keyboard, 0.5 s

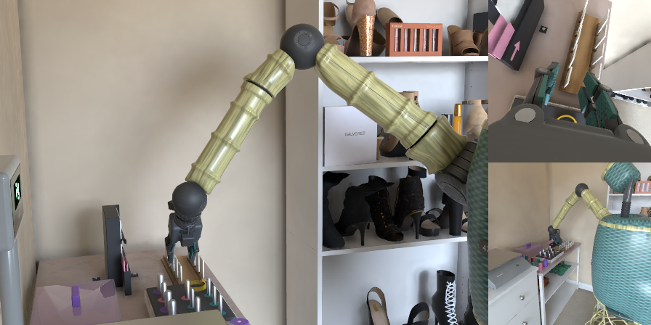R -182 485 1588, -18 77 61, 96 1 28, 46. Base. Camera 605, 0 15 99, 100 1 0

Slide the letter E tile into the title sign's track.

> a5 f39 w23 x23
